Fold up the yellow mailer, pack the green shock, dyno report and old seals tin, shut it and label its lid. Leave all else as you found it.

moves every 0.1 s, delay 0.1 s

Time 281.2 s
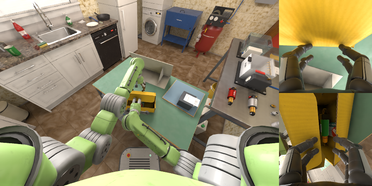C554 R498654338510564576491577437039t518473647i518528647m482528647r482473647e553625244 L499655377501600501401500512070t518543646i518457646m482457646r482543646e473594303 E500554

hold
hold
R500503497499499500500 L499503495
R499505494 L498503492499500500500
R499507493500499500500 L498503490
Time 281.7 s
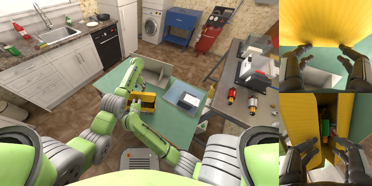C554 R498654338510564576491577437039t518473646i518528647m482528647r482473647e553625244 L499655376500600501401500512070t518543646i518457646m482457646r482543646e472594303 E500554

R499508493501499500500t500498500 L499504490
R499509494502499500500 L499505490
R499509496503500500500 L499506490i500499501
R499509497503500499500t500497501 L499507490
R499509497503500499500r500499500 L499509490
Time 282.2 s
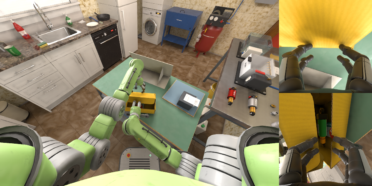C554 R498658335509562578492578438039t518473646i518528647m482528647r482473647e555626242 L498655373501600500401501511070t518543646i518457646m482457646r482543646e471596300 E500554

R499509497504500500500 L498510490
R499508497504499500500 L498510490t501499501
R499505498t501496501
R499501500501500500500r500498500 L499509494
hold
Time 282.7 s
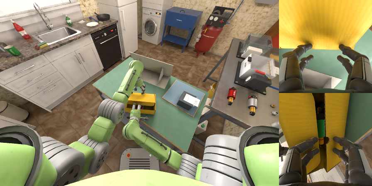C554 R497663333510558581493582443039t518473646i518528647m482528647r482473646e557628242 L498656370501600500401501511070t518543647i518457646m482457646r482543646e471597298 E500554

Rt500495501
Rr500498501 L499508494
Rr500498501 L499508491500499501500t501500500i500500501
L499508488
L499507486499499501500
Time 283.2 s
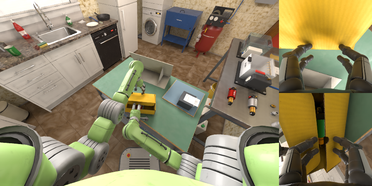C554 R497664333510558581493582443040t519472647i518528647m482529647r482472647e557628242 L498656370501600501401501511070t518543647i518457647m482457646r482543646e471597297 E500554

L498507486
Rm500498500 L498507487
Ri500499500m500497500r500496501 L498507486
Rt499498501 L498507485
Ri500498500r500494501 L498508486
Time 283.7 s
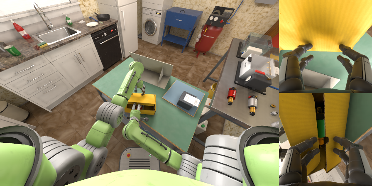C554 R497664333510558581493582443042t519471647i518529647m482529647r482475647e557628242 L498654366501600501400500509070t518543647i518457647m482457646r482543646e470598293 E500554

Rr500493500 L498509489
Rm500497500r500491500
Rt500499500
Rr500489501 Lt502499500
R500497503t500499499r500488501
R500497500 L499510495
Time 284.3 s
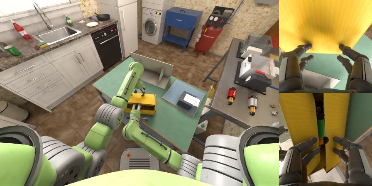C554 R497664333510558581493582442041t518471647i518528647m482529647r482476646e557628242 L498654364501600501400500510070t518543647i518457647m482457646r482543646e470598292 E500554

R499497497t501500499m500497499r500487501 L499510496
R499497495t500502500r500487502 L499510496
R499498494t500502500i500501500m500501500r500488501
R499498493r500489501
R499498493
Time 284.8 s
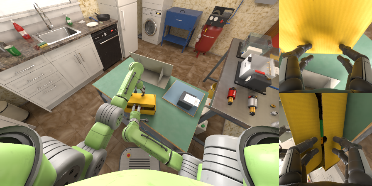C554 R497664330510557581493582443040t518472646i518527647m482526646r482471647e558628242 L498654364500600500401500510070t519543646i518456647m482457646r482543646e470597292 E500554

hold
Li500501500
Rr500493501 Lt500499500
Lt500500501
R499498499t500502500i500497500m500498500r500498501
R499493492t500505500i500495500m500496500r500504500 L499507496i500502501
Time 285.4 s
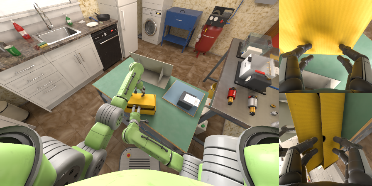C554 R497663329510557581493582443040t518472646i518528647m482527646r482470647e559627241 L498655364500600500401500510070t519543647i518456646m482457646r482543646e470598292 E500554

R501488486498500501500r500505500 L499508494
R513482486492500501500t500501500i500499500m500500501r500501500 L499508493t500500499e498511494
R526479489486501501500t500504499i500493498m500493498r500507498 L499506492
R534479496483501501500t500509497i500486496m500487496r500513496 L499503491501501500500t499500499
R537482502483500502500t500501500i500499500m500498500r500501500 L499503489502501500500
